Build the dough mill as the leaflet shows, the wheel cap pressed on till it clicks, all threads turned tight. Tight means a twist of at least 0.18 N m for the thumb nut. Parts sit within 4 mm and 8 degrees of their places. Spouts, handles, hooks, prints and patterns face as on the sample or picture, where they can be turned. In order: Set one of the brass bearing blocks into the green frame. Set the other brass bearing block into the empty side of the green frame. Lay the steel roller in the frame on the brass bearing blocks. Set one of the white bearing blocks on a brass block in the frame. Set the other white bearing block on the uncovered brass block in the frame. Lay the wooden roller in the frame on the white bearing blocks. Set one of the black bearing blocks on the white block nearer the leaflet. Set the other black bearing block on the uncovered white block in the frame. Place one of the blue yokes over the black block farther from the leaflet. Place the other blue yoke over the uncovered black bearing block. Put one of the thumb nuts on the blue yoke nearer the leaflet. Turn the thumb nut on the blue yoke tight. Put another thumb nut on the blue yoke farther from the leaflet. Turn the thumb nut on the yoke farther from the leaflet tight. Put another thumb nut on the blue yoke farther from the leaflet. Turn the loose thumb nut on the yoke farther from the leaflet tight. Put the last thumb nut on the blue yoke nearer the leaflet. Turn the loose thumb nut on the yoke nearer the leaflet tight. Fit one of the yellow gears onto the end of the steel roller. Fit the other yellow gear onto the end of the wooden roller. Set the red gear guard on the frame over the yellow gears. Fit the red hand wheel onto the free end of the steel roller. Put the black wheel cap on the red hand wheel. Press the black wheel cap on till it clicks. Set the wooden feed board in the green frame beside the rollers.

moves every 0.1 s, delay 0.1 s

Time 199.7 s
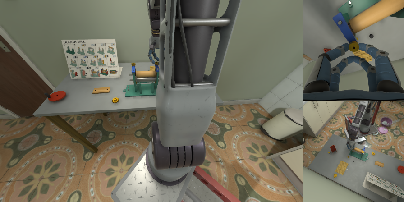C547 R512571403508599515411500546018t519484645i518518646m482504645r482495645e515471308 E449547

R504499494500558500500
R503500493500559500500
R501500493500559500500
R499500493500559500500
R498500493500560500500
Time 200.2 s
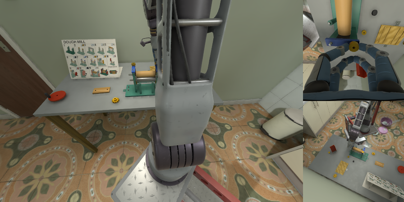C547 R514571399517598501491500600018t519484645i518518646m482504645r482495645e514472312 E449547

R497500493500560500500
R496500494500560501500
R494500496500559501500
R494499497500559500500
R493499498500559500500
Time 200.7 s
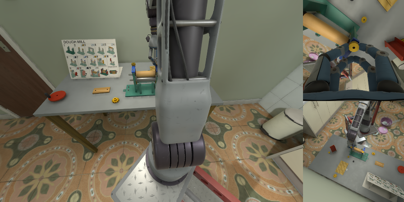C547 R512571395510598486582500558018t519484645i518518646m482504645r482495645e514474318 E449547

R493500500500560500500
R493500501500560500500
R493500503500559500500
R494499504501559500500
R495499505501559500500
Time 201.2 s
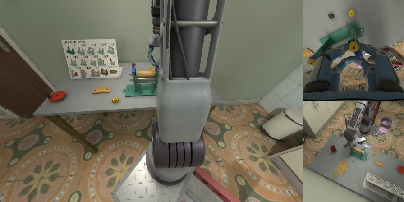C547 R508571395493598484591500459018t519484645i518518646m482504645r482495645e516474318 E449547

R496499506500559500500
R498499507500559500500
R499500506500549500500
R500499503501528500500
hold
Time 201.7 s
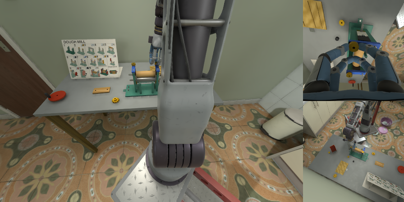C547 R506572399483598497516500401018t519484645i518518646m482504645r482495645e517473314 E449547

R500499500500501500500
hold
Ri501455470
Rt500496499i501489495
Rt500484500i500510500
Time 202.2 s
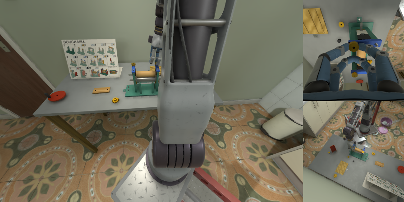C547 R506571399482598498508500400018t519484646i518518646m482504645r482495645e517472314 E449547

Rt500482499i500509499
Rt500487499i500511499
Rt500502501i500505501
Rt500508502i500499501
Rt500508502
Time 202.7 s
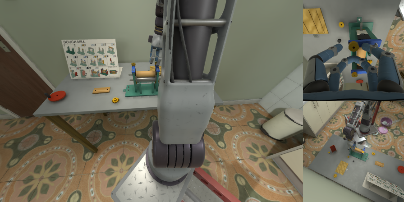C547 R506571399482598498508500400045t519467645i518528645m482504645r482495645e517472313 E449547

Ri500496501
hold
Ri500499500
hold
hold
R501500497500475500500
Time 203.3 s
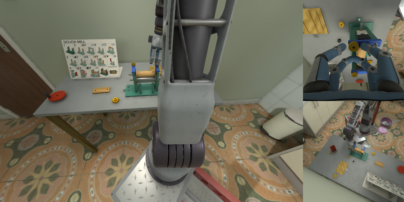C547 R506571399483598498508500400033t519475647i518525647m482504645r482495645e517472313 E449547

R502500494500451500500
R503501493500438500500
R504501493500437500500
R506501494500437500500
R507500496500437500500
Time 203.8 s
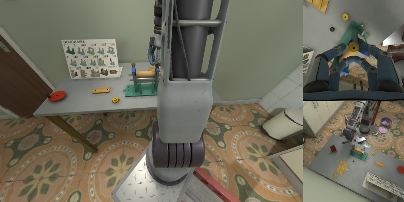C547 R507571396488598487575500434033t519475647i518525646m482504645r482495645e517474317 E449547

R508500498500437500500
R508500500500437500500
R508500501500437500500
R507500503500437499500
R506500504500437499500
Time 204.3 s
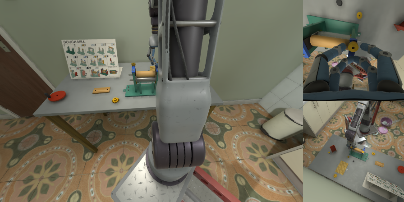C547 R512571395506599484593501537033t519475647i518525646m482504645r482495645e515474318 E449547

R505500506500437500500
R504499507500437500500
R502500507500436500500
R501500508500436500500
R499500508500437500500
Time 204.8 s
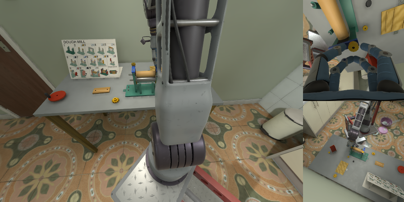C547 R514571398517598498509500600033t519475647i518525646m482504645r482495645e514473314 E449547

R498500507500438500500t499500500
R496500506500440500500
R495500505500442500500
R494500504500443500500
R494500503500444500500
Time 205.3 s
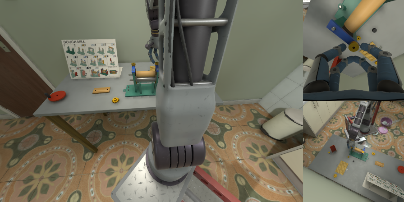C547 R512572402509599514417500556033t518475647i518525646m482504645r482495645e515471308 E449547

R493499502500445500500
R493500500500445500500
R493500499501445500500
R494500497501445500500
R494500496500444500500
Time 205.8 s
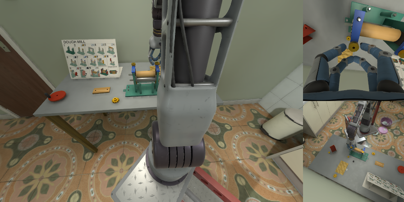C547 R509572403493599516407500463033t518475647i518525646m482504645r482495645e516471308 E449547

R495500495500444500500
R497500497500460500500
R499500498500482500500
hold
hold
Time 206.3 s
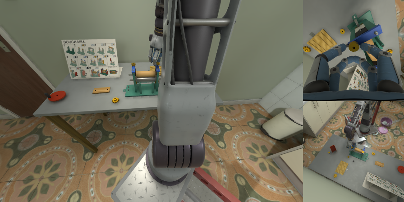C547 R506571401484598508456500410033t518475647i518525646m482504645r482495645e517471310 E449547

Rt500502500i500499500m500468478r500532479
Rt500505499i500496500m500501501r500499501
Rt500506499i500495500m500502501
Rt500505500i500495500r500499501
Rt500504500i500495500
R500500500500503500500t501500500i500499499m500500499r500499499
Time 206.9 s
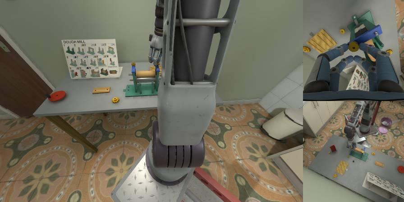C547 R506571401484598508456500410023t518481647i518521647m482507647r482493647e517471310 E449547

R502500502500522500500t500512495i500481492m500483490r500517490
R503500504500543500500t500524488i500465481m500467477r500533477
R505500505500554500500t500532481i500456471m500459466r500541466
R506500504500555500500i500457473m500460468r500540468
R507499503500555500500t500531482r500540468
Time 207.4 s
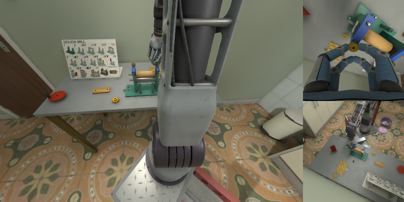C547 R508572403491598515414500449018t518484645i518518645m482504644r482495644e517471308 E449547

R507499501500555500500t500530483i500457473
R507499500500555500500m500460468r500541468
R507499498500556500500
R506499497500556500500
R506499496500557500500
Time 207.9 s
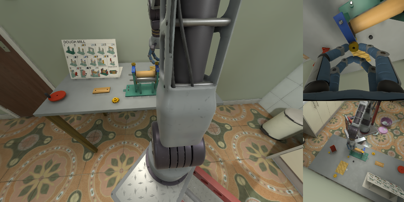C547 R512572403507598516409500541018t518484645i518518645m482505644r482496645e515471307 E449547

R505499495500559500500
R504499494500561500500
R502499493500563500500
R501499492500563500500
R499500492500563501500
